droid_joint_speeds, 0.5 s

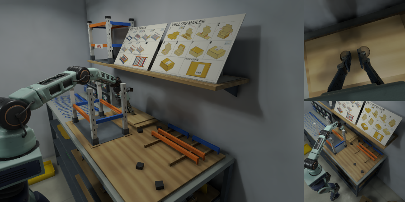R joints -29 72 3 41 -22 47 -138, 749 347 62, 44 -1 -90, 0 -100 0, 23. Torso joints 407. Base. Camera 70 -777 568, 59 75 -30, 79 -62 1

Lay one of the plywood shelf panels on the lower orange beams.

[0.02, -0.30, 0.00, 0.39, -0.01, -0.19, 0.07, 0.92, 0.001, 0.000, 0.000, 0.000]
